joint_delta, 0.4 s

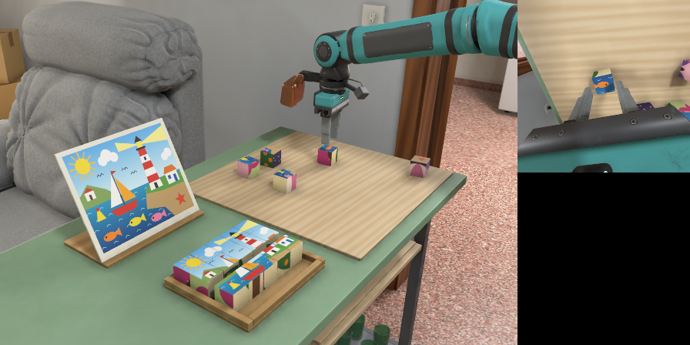R joints 10 13 92 0 75 -17, 771 -124 82, 0 0 -100, -13 99 0, 43. Camera 114 1014 577, 56 -72 -42, -79 -62 1

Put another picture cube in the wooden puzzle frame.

R498507530495462503519
